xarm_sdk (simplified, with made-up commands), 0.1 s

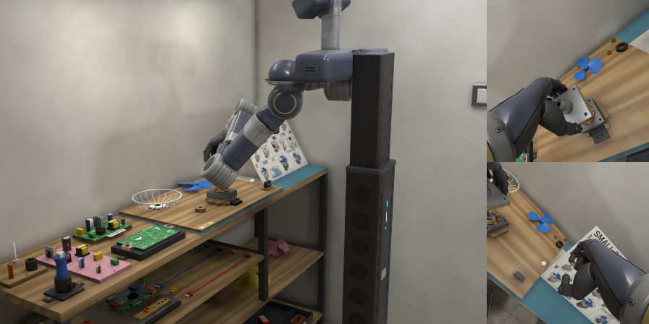R 405 -236 1041, 0 0 -100, 98 20 0, 16, tips 17 25 106, 17 69 108, 6 44 74, -10 40 66, -21 39 59. L 435 44 983, 2 0 -100, -100 1 -2, 75, tips 16 -3 125, 21 -93 126, 4 -94 125, -12 -94 122, -28 -90 109. Base. Camera -680 1646 1476, 52 -82 -24, -84 -53 -2
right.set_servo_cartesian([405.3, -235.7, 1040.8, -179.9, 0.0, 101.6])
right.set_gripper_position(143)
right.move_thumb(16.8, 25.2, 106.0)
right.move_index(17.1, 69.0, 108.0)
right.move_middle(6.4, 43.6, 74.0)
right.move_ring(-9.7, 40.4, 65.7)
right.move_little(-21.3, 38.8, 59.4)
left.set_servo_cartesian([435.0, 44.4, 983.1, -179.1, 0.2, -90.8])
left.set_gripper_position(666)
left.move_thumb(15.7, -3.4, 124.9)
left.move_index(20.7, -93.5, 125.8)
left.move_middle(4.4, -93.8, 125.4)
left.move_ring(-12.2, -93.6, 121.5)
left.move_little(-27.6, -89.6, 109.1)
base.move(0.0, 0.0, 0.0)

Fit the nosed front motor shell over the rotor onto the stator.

right.set_servo_cartesian([405.2, -235.5, 1040.9, -179.9, 0.0, 101.6])
right.move_thumb(16.9, 25.1, 106.0)
right.move_index(17.7, 69.6, 107.8)
right.move_middle(6.5, 43.7, 73.6)
right.move_ring(-9.8, 40.5, 65.5)
right.move_little(-20.5, 38.9, 59.0)
left.set_servo_cartesian([435.4, 45.0, 981.5, -179.2, -0.1, -91.0])
left.set_gripper_position(532)
left.move_thumb(17.8, -53.4, 113.8)
left.move_index(20.8, -65.5, 124.9)
left.move_middle(5.0, -77.8, 124.3)
left.move_ring(-12.0, -84.8, 122.3)
left.move_little(-27.9, -91.2, 109.1)
base.move(-0.1, 0.0, 0.0)
